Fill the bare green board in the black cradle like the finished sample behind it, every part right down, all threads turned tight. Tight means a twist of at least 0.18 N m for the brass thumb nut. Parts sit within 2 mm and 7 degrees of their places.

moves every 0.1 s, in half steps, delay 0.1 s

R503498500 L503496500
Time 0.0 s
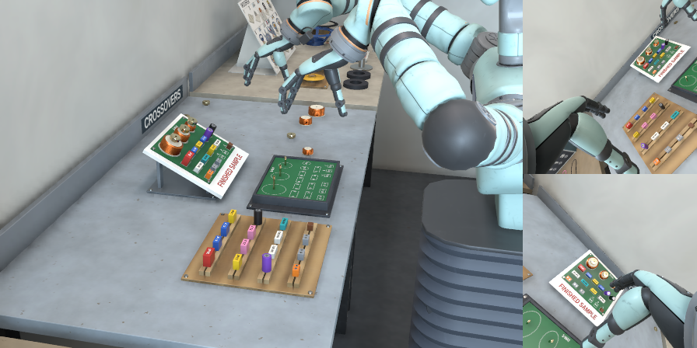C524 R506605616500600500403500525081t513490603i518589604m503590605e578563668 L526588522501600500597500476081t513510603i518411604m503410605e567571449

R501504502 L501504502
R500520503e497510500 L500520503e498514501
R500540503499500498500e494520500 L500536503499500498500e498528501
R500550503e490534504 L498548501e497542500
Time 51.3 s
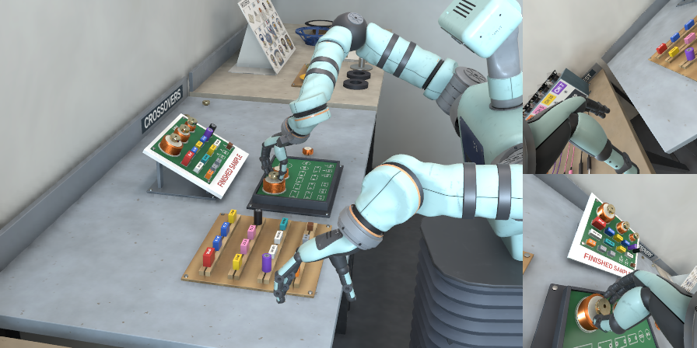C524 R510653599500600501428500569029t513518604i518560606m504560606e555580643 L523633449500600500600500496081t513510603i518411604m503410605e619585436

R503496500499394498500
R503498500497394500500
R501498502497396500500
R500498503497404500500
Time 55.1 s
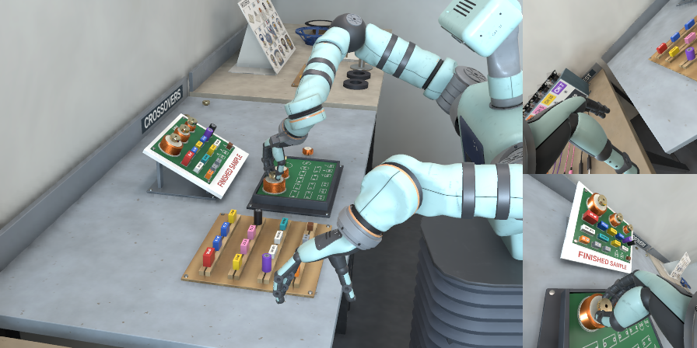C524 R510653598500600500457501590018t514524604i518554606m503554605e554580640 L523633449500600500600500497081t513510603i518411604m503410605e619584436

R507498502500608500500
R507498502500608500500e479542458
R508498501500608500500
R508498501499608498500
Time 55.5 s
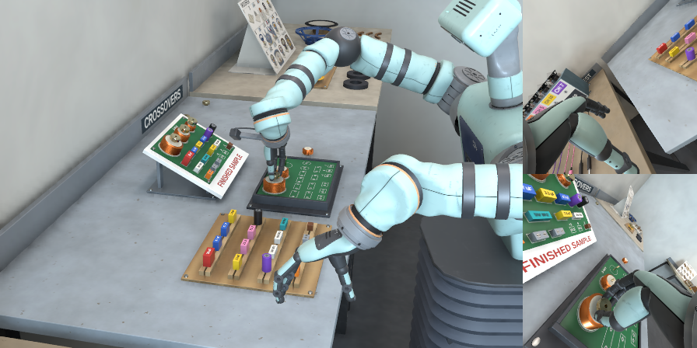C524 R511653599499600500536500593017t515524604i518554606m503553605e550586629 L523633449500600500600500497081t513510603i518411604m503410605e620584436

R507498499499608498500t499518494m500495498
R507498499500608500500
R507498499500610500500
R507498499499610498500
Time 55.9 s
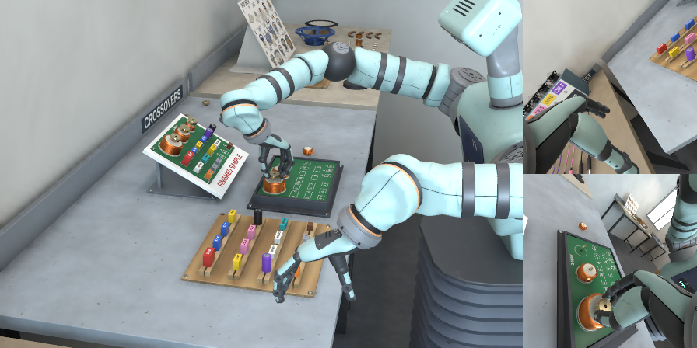C524 R511653598499600501593500537017t515523604i518554605m503552604e547594628 L523633449500600500600500496081t513510603i518411604m503410605e620584436

R507498499499608498500t497518494m501496499
R507498499497608500500e510578581
R507498499497608500500
R504498499497610500500
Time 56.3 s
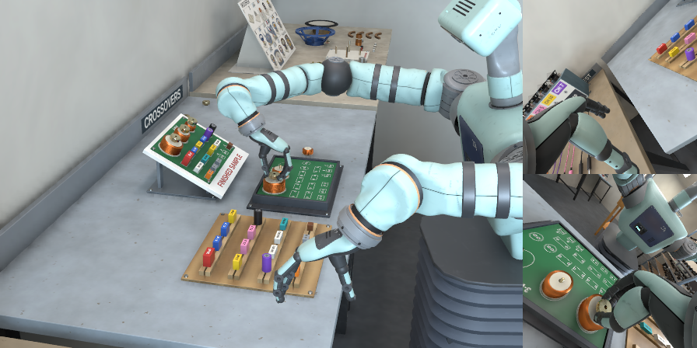C524 R511653598500600501591501458018t513522604i518552605m504552605e548607643 L523633449500600500600500496081t513510603i518411604m503410605e620584436

R503498497500610500500
R503498497498608501500
R502498499497606500500t503520494i499491497
R502498499497598500500
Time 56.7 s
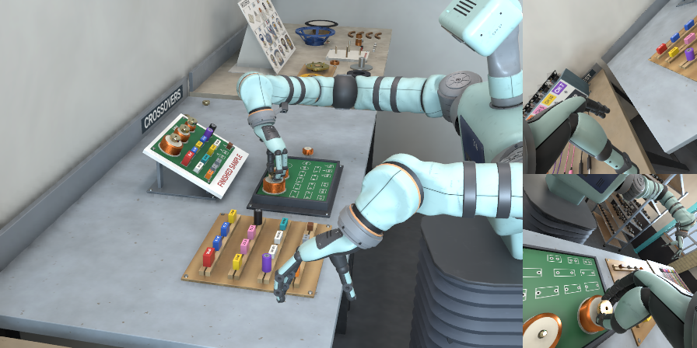C524 R511653598500600501531501405018t509522604i518551605m504553605e556622660 L523633449500600500600500496081t513510603i518411604m503410605e620584436

R502496499496560501500t505521494
R501496502497520503500
R500498500498504501500
R502498499
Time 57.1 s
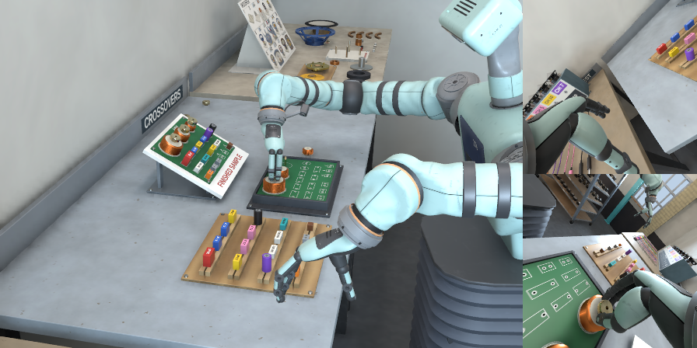C524 R511653598500600500495500400018t511523604i518552605m504554605e562629668 L523633449500600500600500497081t513510603i518411604m503410605e619584436

Rt505519494i499490496
Rt504515496i499492498m500496499
R503498500500502500500t501505499i500497499m500499499
R503498500500504500500t499500500i500501500m500501500
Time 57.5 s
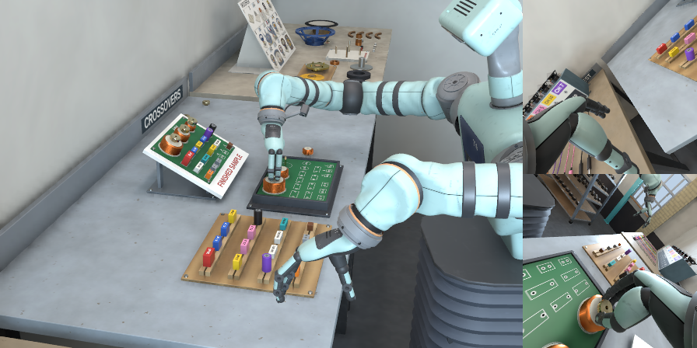C524 R511653598500600500494500400019t511522604i518553605m504554605e562629668 L523633449500600500600500496081t513510603i518411604m503410605e619584436

Rt499499500i500501500m500501500
R501498502500502500500t500498500i500502500m500502500
R501498502t500498500i500503500m500503500
R501498502500494500500t501496500i500506500m500506500
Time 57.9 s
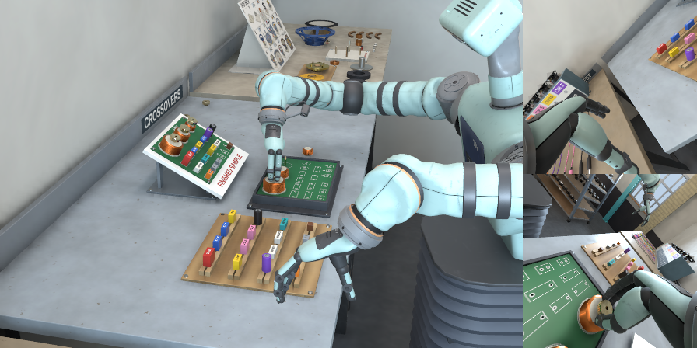C524 R511653598500600500492500400023t510520604i518554605m504555605e562629668 L523633449500600500600500497081t513510603i518411604m503410605e619584436

R503498503500464500500t501497500i500506500m500505500
R503496503500432500500t502499500i500504500m500503500
R501496502501410502500t501501500
R504496502501398502500t501501500
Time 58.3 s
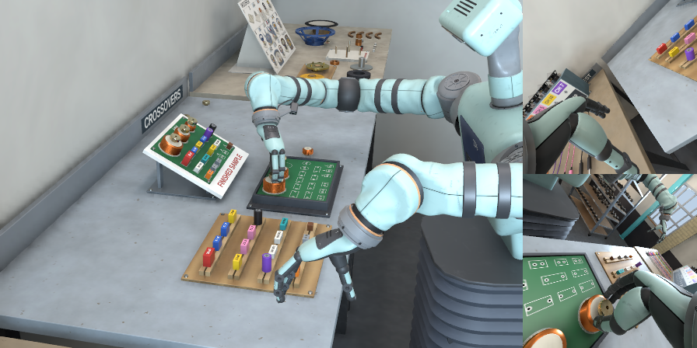C524 R511654598501600500527500404031t512517604i518560605m504560605e559626665 L523633449500600500600500497081t513510603i518411604m503410605e619584436

R504496502500392500500
R503496503500392500500
R503496503498390501500
R503496503498390501500
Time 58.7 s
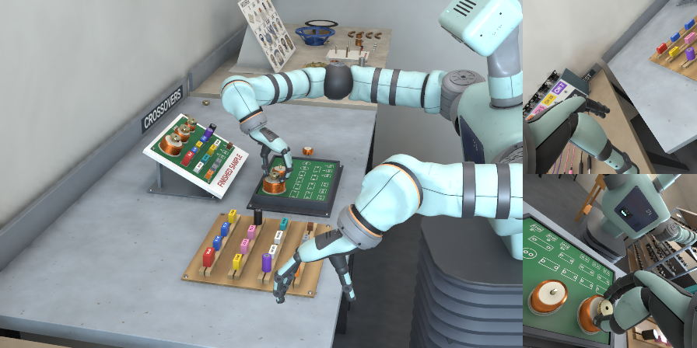C524 R511654598500600500588500453030t512518604i518560605m504560605e550612649 L523633449500600500600500497081t513510603i518411604m503410605e619584436

R500496503501392502500
R500496503503392503500
R503496503501390502500
R504496505501390502500
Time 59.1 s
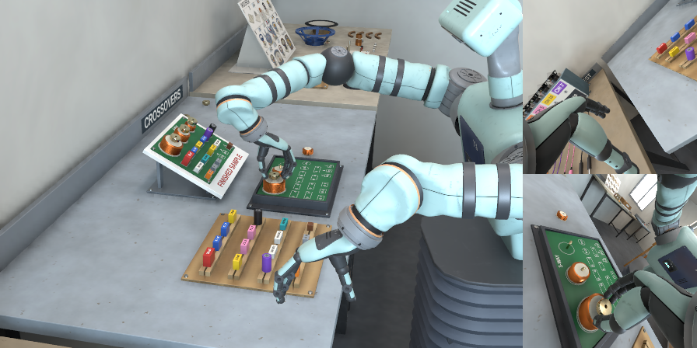C524 R511653598500600499594500533030t512518604i518560605m504560605e547598631 L523633449500600500600500497081t513510603i518411604m503410605e619584436

R501498504501390502500e507464481
R501498504500390500500
R501498502500392500500
R501498502500394500500
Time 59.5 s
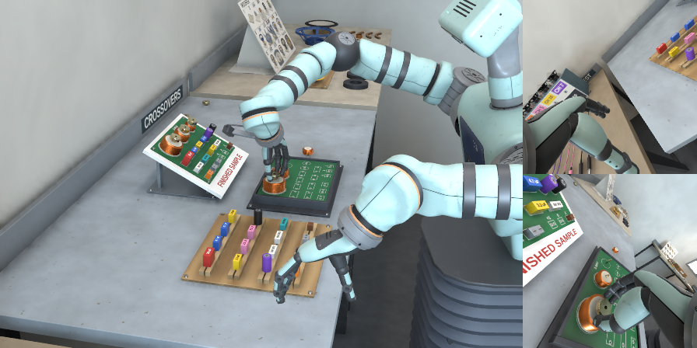C524 R511653599500600500539500592030t512518604i518560605m504560605e549588628 L523633449500600500600500496081t513510603i518411604m503410605e619584436

R501496502500394500500
R502496499500392500500e515482551
R503498500498392501500
R501498502498394501500
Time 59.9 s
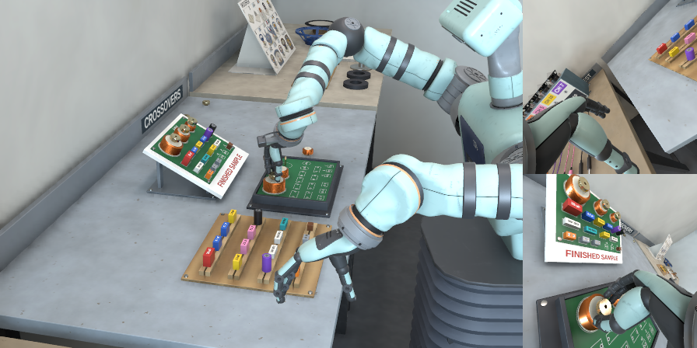C524 R510653599500600500449500586030t512518604i518560605m504560605e554581640 L523633449500600500600500497081t513510603i518411604m503410605e619584435

R501498502499394498500
R501498502499394498500
R503498500498392501500
R503496500497396500500
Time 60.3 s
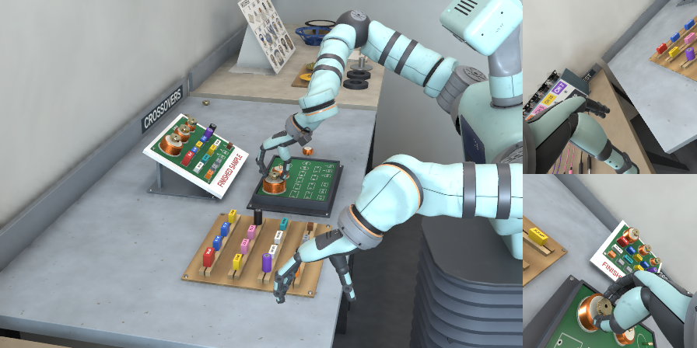C524 R510654598500600501405500532030t512518604i518560605m504560605e559581653 L523633449500600500600500497081t513510603i518411604m503410605e619584435

R503496503499404498500
R501496504497420500500
R500498503497454500500
R498498501497486500500
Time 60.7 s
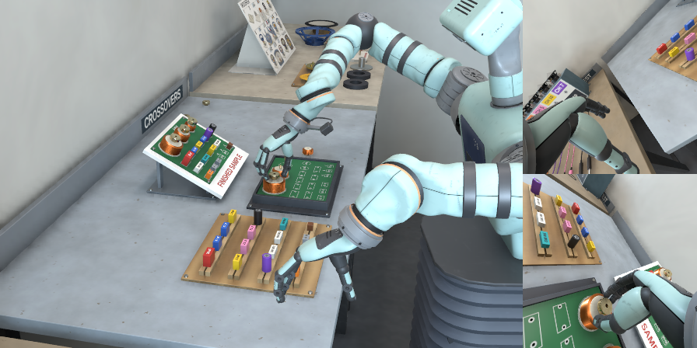C524 R511653598500600501406500466030t512518604i518560605m504560605e566585668 L523633449500600500600500497081t513510603i518411604m503410605e619584435

hold
R501496502
Rt500503500i500497500m500497500
R501498502500504500500t500505500i500495500m500495500
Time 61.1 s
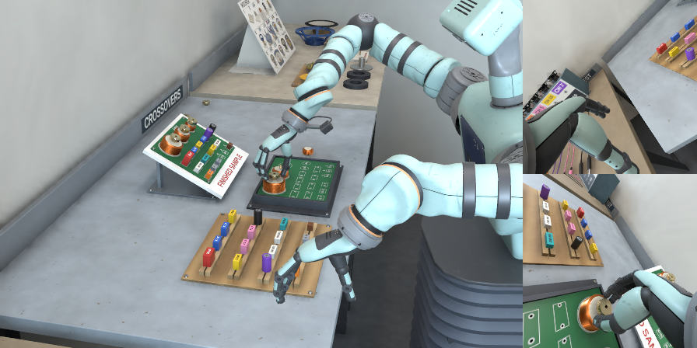C524 R510653598500600500407500464030t512518604i518560605m504560605e567585669 L523633449500600500600500496081t513510603i518411604m503410605e619584435

R501498502500506500500i500495500m500495500
Rt500505500i500495500m500495500
Rt500499500i500495500m500495500
R500498500t500499500i500499500m500495500
